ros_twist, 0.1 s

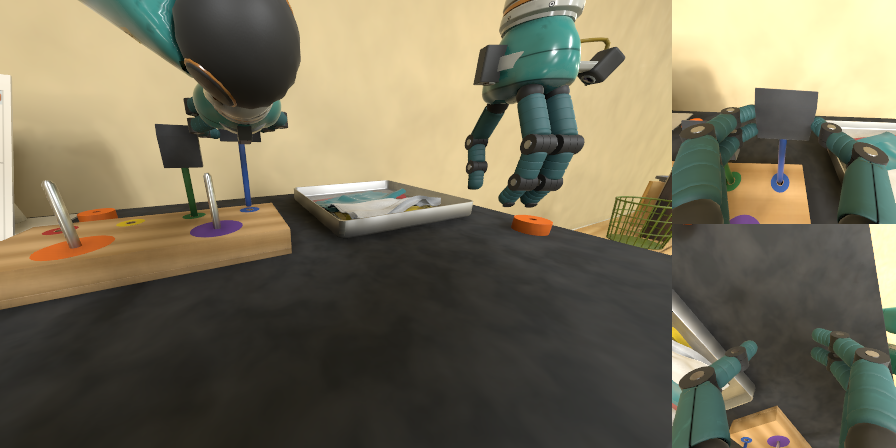R 457 -188 111, 1 1 -100, -100 0 -1, 61, tips 0 -39 146, 12 39 147, -12 39 147. L 577 153 181, 90 40 -14, 40 -91 -1, 57, tips 0 38 145, 12 -36 147, -12 -36 147. Base. Head 0 20. Camera 192 0 156, 94 0 -34, 0 -100 0

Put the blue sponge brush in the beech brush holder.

right_twist: {linear: {x: 0.000, y: 0.000, z: 0.000}, angular: {x: 0.00, y: 0.00, z: 0.00}}
right_gripper: {position: 0.061}
right_thumb: {thumb_x: 0.000, thumb_y: 0.000, thumb_z: 0.000}
right_index: {index_x: 0.000, index_y: 0.000, index_z: 0.000}
right_middle: {middle_x: 0.000, middle_y: 0.000, middle_z: 0.000}
left_twist: {linear: {x: -0.001, y: -0.001, z: -0.007}, angular: {x: 0.00, y: 0.00, z: 0.00}}
left_gripper: {position: 0.042}
left_thumb: {thumb_x: 0.000, thumb_y: 0.000, thumb_z: 0.000}
left_index: {index_x: 0.000, index_y: 0.000, index_z: 0.000}
left_middle: {middle_x: 0.000, middle_y: 0.000, middle_z: 0.000}
cmd_vel: {linear: {x: 0.000, y: 0.000}, angular: {z: 0.00}}
head: {pan: 0.00, tilt: 0.00}
